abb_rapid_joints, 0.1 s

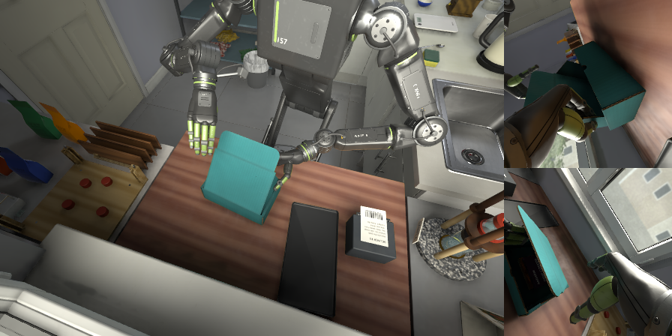R joints 43 37 -45 129 34 -84 25, 452 -101 240, 24 -6 -97, 80 58 16, 96, tips 15 -12 123, 21 101 126, 5 106 126, -13 107 122, -28 104 102. L joints 12 48 -61 120 -42 -29 1, 429 103 105, 95 8 -31, -8 100 0, 0, tips 16 -31 123, 22 -43 123, 4 -44 124, -12 -48 120, -27 -52 109. Torso joints 459. Base. Camera 782 245 770, -48 -29 -83, -50 86 -1
T_ROB_R: MoveAbsJ [43.4,37.3,-45.3,129.2,34.3,-84.4,24.6], vmax, fine, tool0;
T_ROB_R: g_MoveTo 96.0;
T_ROB_R: Set_thumb [15.1,-12.0,123.1];
T_ROB_R: Set_index [20.9,101.4,125.6];
T_ROB_R: Set_middle [4.5,106.2,125.6];
T_ROB_R: Set_ring [-12.8,107.0,121.5];
T_ROB_R: Set_little [-27.9,104.3,102.2];
T_ROB_L: MoveAbsJ [12.3,47.7,-61.3,119.7,-41.6,-29.2,1.1], vmax, fine, tool0;
T_ROB_L: g_MoveTo 0.0;
T_ROB_L: Set_thumb [16.4,-30.6,123.4];
T_ROB_L: Set_index [22.0,-43.3,123.1];
T_ROB_L: Set_middle [4.1,-44.5,124.3];
T_ROB_L: Set_ring [-11.6,-48.0,120.5];
T_ROB_L: Set_little [-27.5,-52.3,108.6];
Set_torso [459.0];
Set_base [0.0,0.0,0.0];

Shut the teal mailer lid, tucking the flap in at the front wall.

T_ROB_R: MoveAbsJ [45.0,28.1,-48.5,128.2,24.8,-93.0,34.6], vmax, fine, tool0;
T_ROB_R: Set_index [21.1,105.7,123.9];
T_ROB_R: Set_middle [4.6,106.4,125.6];
T_ROB_R: Set_ring [-12.7,106.4,122.0];
T_ROB_R: Set_little [-28.5,104.6,102.0];
T_ROB_L: MoveAbsJ [12.4,47.7,-61.4,119.3,-41.4,-28.9,1.2], vmax, fine, tool0;
T_ROB_L: Set_thumb [21.9,-45.6,118.6];
T_ROB_L: Set_index [18.9,-34.5,118.7];
T_ROB_L: Set_middle [4.6,-39.9,121.7];
T_ROB_L: Set_ring [-12.1,-47.5,120.7];
T_ROB_L: Set_little [-27.6,-52.3,108.6];
